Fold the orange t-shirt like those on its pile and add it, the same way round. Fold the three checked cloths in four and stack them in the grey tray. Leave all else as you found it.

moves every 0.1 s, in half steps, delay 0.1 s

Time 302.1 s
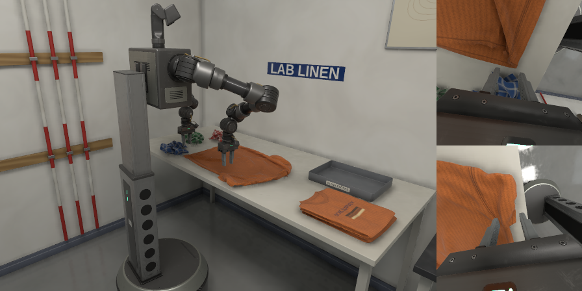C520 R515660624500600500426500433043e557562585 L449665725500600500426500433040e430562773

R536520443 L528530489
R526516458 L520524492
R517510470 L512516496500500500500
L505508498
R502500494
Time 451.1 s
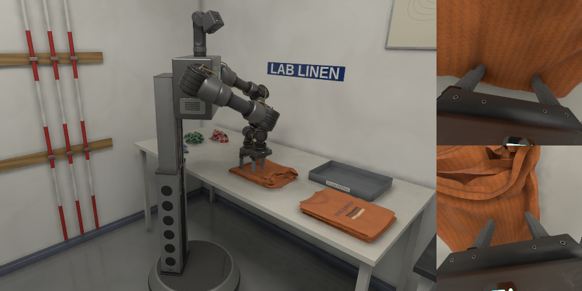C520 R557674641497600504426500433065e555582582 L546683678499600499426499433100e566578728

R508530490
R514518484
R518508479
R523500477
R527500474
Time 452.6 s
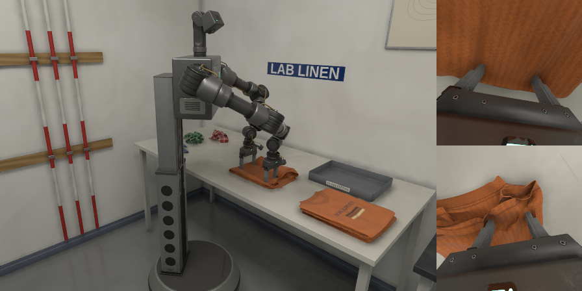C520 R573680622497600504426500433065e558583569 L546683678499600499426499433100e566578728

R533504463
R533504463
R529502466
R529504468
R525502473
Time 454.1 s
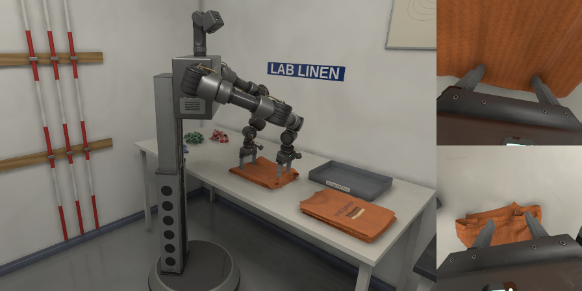C520 R587665616496600509429503430065e564571562 L546683678499600500426499433100e566578728

R491478576510492502500
R493484561
R496492541504496501500
R497498520502498501500
hold
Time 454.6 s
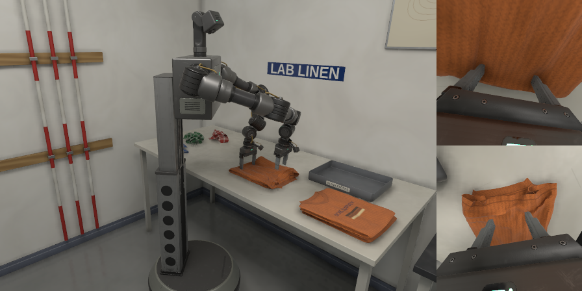C520 R586661629494599513432506427065e564569570 L546683678499600499426499433100e566578728

R500500500
hold
hold
R499500497500498500500 L499498504
R499498496501496498500 L499490502501498498497
R497496490501492498500 L499474502
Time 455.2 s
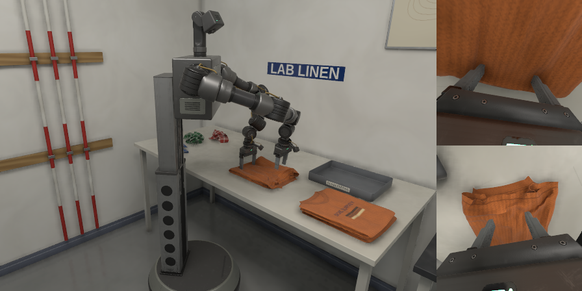C520 R586661628494599514432506427065e564569569 L546683678499600499426499433100e566578728

R495496485501488496500 L502460501503498499496
R492496480501482496500 L504448499503498499500
R491496478500480494500 L508446496502494501500
R491496478500476494500 L510450495500488500500
R489498479500474494500 L517460495501482498497
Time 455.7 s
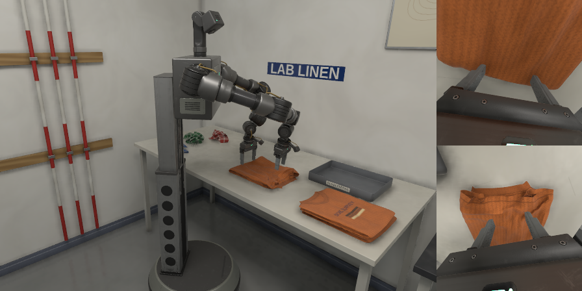C520 R585660625496599514441509420065e564568565 L547674678500600500427500431096e568573728

R487498478502470494500 L525466494504472495500
R487500478503468492500 L539470491505464493500
R487500476503468492500 L555472484505460493500
R486500476501468492503 L567476480505460493500e528466465
R485498477501468492500 L575478476506460496500
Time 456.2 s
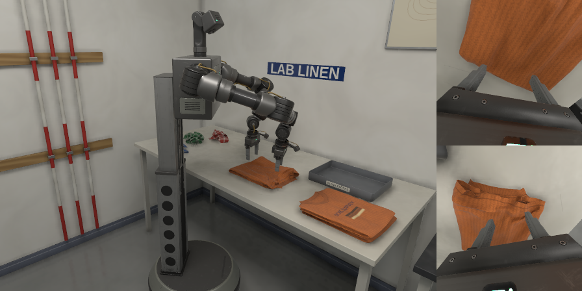C520 R582660620499599514462513408065e565567557 L554665676504600502445504416093e572567725

R484500479501468492500 L579480476507460494497
R484502479502468494500 L582482473505460493500
R483500481502468494500 L581484470505460493500
R485500482503468492500 L579488471505460493500
R486500486501466492500 L573492469505458493500
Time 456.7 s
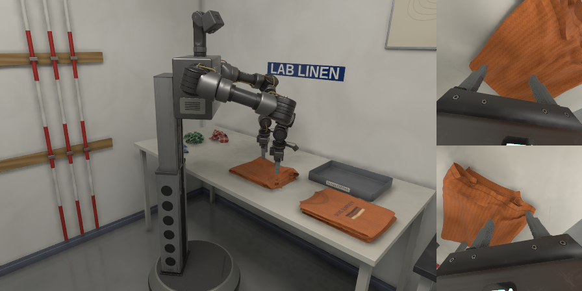C520 R578660615501599515491515402068e565565550 L575661669507599509479510403090e579560713

R490500488501466492500 L563496472503460492500
R489500490501466492500 L562498471503458492500
R489502490499466491500 L557500472501460492500
R488502491499464491500 L555502471501460492500
R491502490499464491500 L553502471501460492500
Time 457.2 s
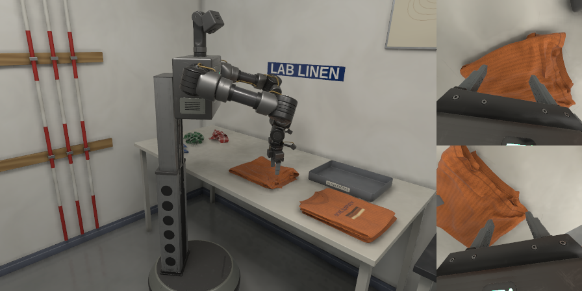C520 R575660612504599516520515403068e566563547 L590660662509599513513512402090e581560703

R491504490501464492500 L553502471501460492500
R493504491501464492500e502488494 L552502468501460492500
R492506493499464491500 L551502470501460492500
R494506493499464491500 L550504467501460492500
R493506495498466493503 L548506468501460492497
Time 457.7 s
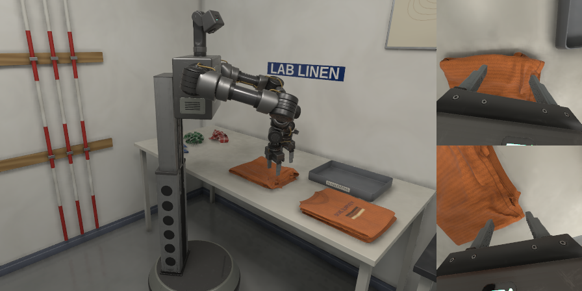C520 R573661610506598517548512413068e566561546 L602661655509598517545511412090e582562692

R495504496500470494500 L543508471501464492500
R495504496500474494500 L535508474500470494500
R497504497499480496500 L525506479499478496500
R498502499499486496500 L516504487499486496500
L507502494501492498500
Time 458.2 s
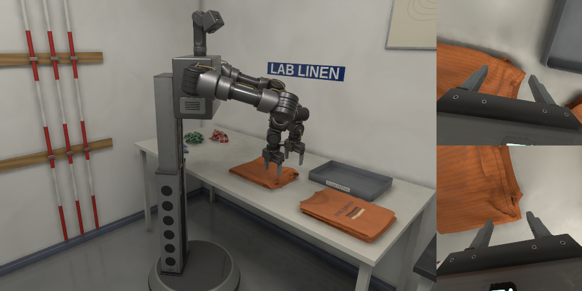C520 R572662609507598518566509425071e566561545 L610662649509598520566509425087e581564682

hold
L500498500500500500500
R500500500
hold
hold
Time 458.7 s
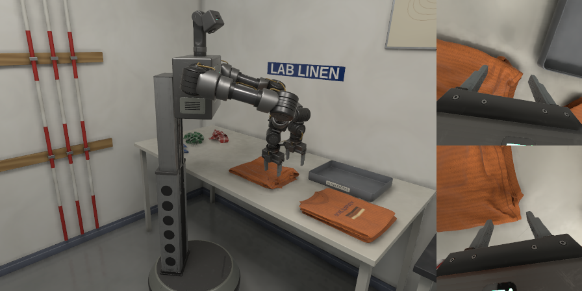C520 R572662609507598518568508427071e566561545 L611662648509597520568509427087e581565681

R499506502 L499506497
R499512502 L498512495500500500503
R499524504 L493526489
R498534506500500500504 L490534486498500499505
R497544508 L487544483
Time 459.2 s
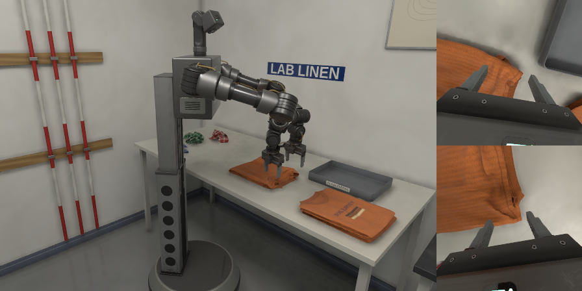C520 R572665610507598518568508427071e566562546 L610666647509598520568508427092e581566679

R497546508500500500504 L488546485499500497500
R498546506 L491546488
R499542502 L496542494499500497500
R500538500 L499538497
R500536500 L499536497
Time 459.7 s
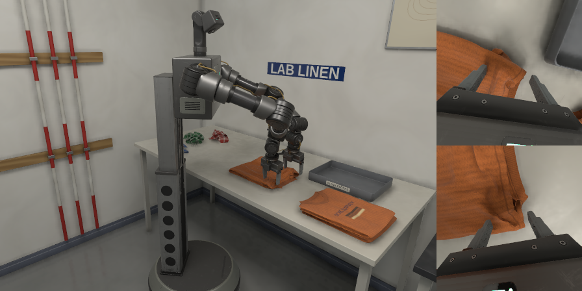C520 R572676611507598518568508427076e564570549 L608676645510598519568507427092e578573675

R500532500 L498532499
R501528498 L500528500
R498522499 L499520502
R499516502 L500516500
R500510500 L500512500
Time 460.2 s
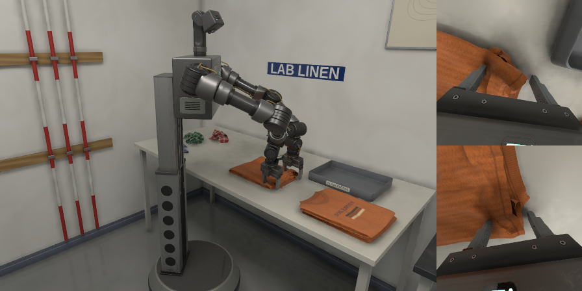C520 R572683611507598518568509427076e562576550 L608683645511598519568507427092e575578672

R500508500
hold
hold
hold
hold
R500504500500500500500 L503504499500500500500
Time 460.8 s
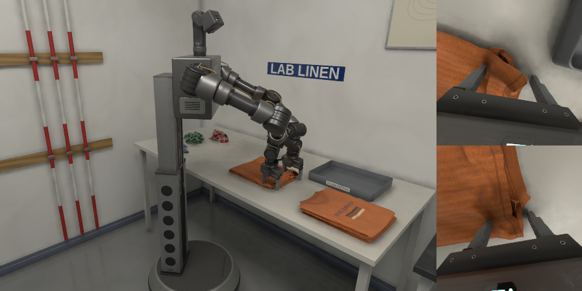C520 R572683611507598518568509427076e561576550 L608683645510598519568507427093e575579671

R500504500502500501495 L500504500500500500494
L499504502501500503500
R497506501502500501491 L496504505500500500488
R496504505 L496504505500500500500
R497504503499500502494 L496504505500498500494
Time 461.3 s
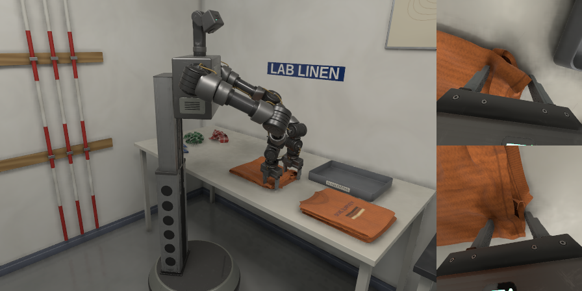C520 R571683611506598520568511427067e561576549 L608683645509597521568509427080e574579670

R494504504 L495504507
R497506503499500502495 L495504507500498500493
R494504504 L495504509501500503500
R496504505502498501495 L495504507501500503494
R494504504 L495504507
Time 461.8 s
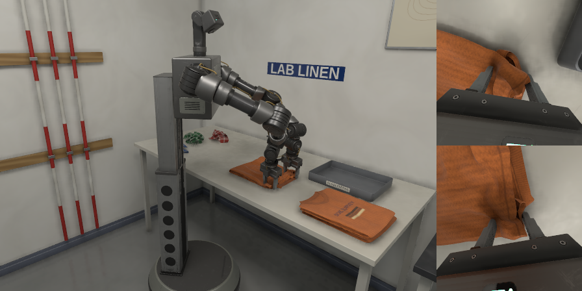C520 R570683613504598521568512428052e561576550 L606683646508597522568511428062e575579671

R497506503502500501495 L495504507500500500493
R494504504501500503500 L495504509502498501500
R496504505501500503495 L495504507502498501494
R494504504501498503500 L495504507503498503500
R497506503503500503495 L495504507503500503493
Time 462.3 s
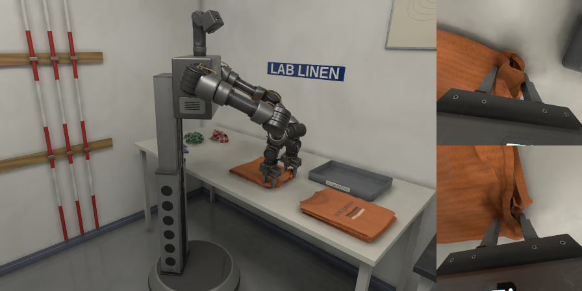C520 R569683614503597523568515428042e561577549 L605683648507597524569513428049e575579672

R494504504503500503500 L493504508503500503500
R495504502503500503494 L493504508503498503493
R494504504503498503500 L493504508503498503500
R496506505505498504495 L495504507505498504493
R496506505504498506500 L495504509505498504500
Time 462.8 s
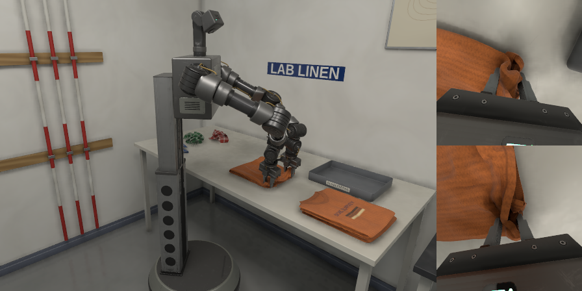C520 R568683615500596526568520430028e561577548 L604683649503596527569517429030e574579670

R496506505504500506494 L495504507506498507493
R494504504506498507500 L495506509508498507500
R496506505506498507494 L493506508507498509492
R494506504506498507500 L492506510510498508500
R494506504506498507490 L493506508508498507491
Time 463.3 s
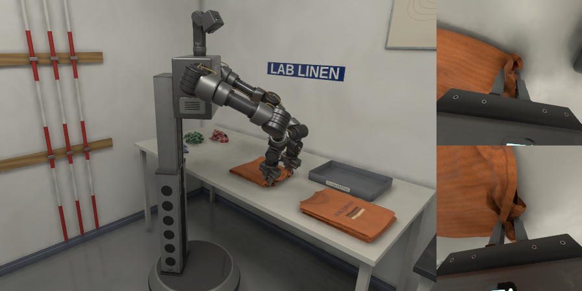C520 R567683616495595531568526432019e560578547 L602683651498595532569525432018e572581663

R494504504505500504490 L493504508506498507491
R494506504501500503494 L495504509503498503493
R494506504499500502494 L497506508502500501494
R497506503499500502495 L498506506500500500495
R497506501500500500495 L499508504500500500495
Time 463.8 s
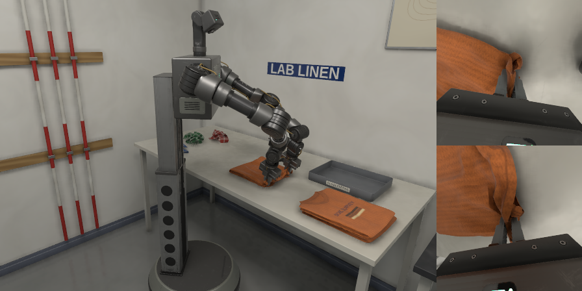C520 R567682617493594533568529432011e560578547 L601682651495594535568529433010e570581659

R498506499500500500495 L501506504500498500495
hold
hold
hold
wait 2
R497502501498500499500 L499502504498500499500
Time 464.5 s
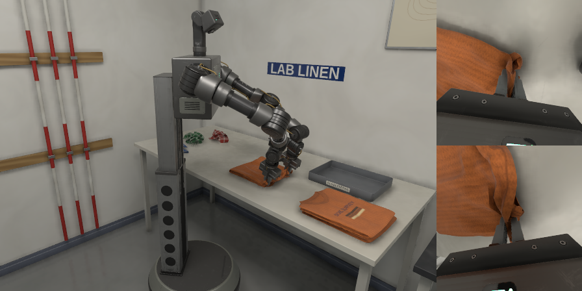C520 R567682617493594534568529433010e560579546 L601682651495594535569529433009e570581659

R497496501496500499500 L498496506
R495484502494500498500 L498484506497500497500
R495472502494500498500e513474505 L498474506495502496500e528470551
R495458502493500495500 L496460505494502493500
R495450502493502495500 L496450505494502493500
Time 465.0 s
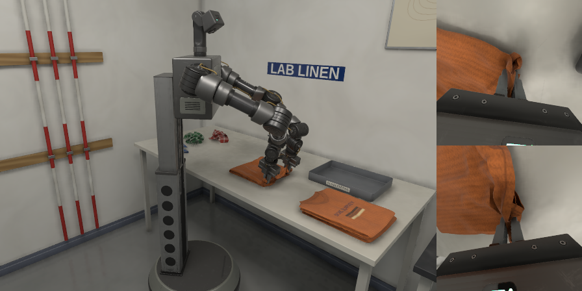C520 R566679617495595531568526432009e561576547 L601679652497594533568526432008e574578666

R494444504493502495500 L494442504491500495500e531446560
R494444504493502495500 L496444505491502495500e528440553
R496444505491500495500 L495444507491502495500e525436548
R494446504491500495500 L494446504491502495500e518446545
R494446504491502497500 L493444506491502495500e516442544
